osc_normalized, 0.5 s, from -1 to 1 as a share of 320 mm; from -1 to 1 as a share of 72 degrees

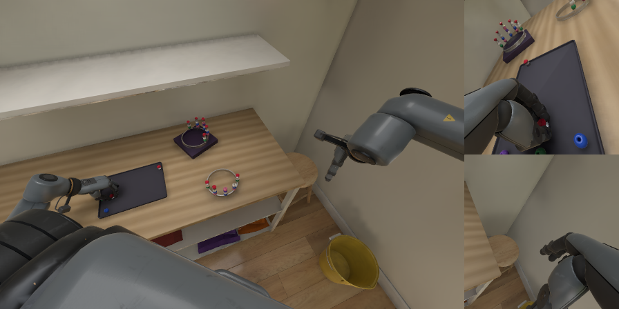R 520 -144 1073, 0 0 -100, 96 -28 0, 96, tips 17 -13 122, 29 106 123, 6 107 125, -18 107 121. L 246 623 803, -2 0 -100, -93 36 2, 6, tips 17 -36 124, 25 -59 125, 6 -57 124, -13 -40 61. Camera 121 28 1500, 58 23 -78, 36 -93 0

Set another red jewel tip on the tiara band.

[0.000, 0.000, 0.000, 0.000, 0.000, 0.000, -1.00, 0.000, 0.000, 0.000, 0.000, 0.000, 0.000, 0.000, 0.000, 0.000, 0.000, 0.000, 0.000, -0.008, -0.002, -0.001, 0.000, 0.000, 0.000, 1.00, -0.001, -0.011, -0.005, 0.000, 0.007, -0.003, 0.000, 0.007, 0.000, 0.000, -0.003, -0.005]
